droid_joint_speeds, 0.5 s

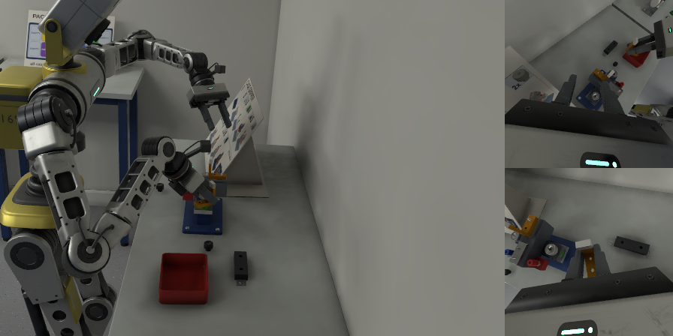R joints 23 37 -35 138 -148 86 29, 407 -106 149, 59 34 -73, 50 -87 0, 19. L joints 90 72 -87 126 -82 45 -8, 426 148 250, 39 -64 -67, -86 -51 -1, 45. Torso joints 470. Base. Camera 391 -1369 821, 8 90 -42, 100 -5 8

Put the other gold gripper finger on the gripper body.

[0.79, -0.59, -1.09, -0.06, -0.48, 0.80, 1.28, 1.00, 0.00, 0.00, 0.00, 0.00, 0.00, 0.00, 0.00, 0.59, 0.001, 0.000, 0.000, 0.000]
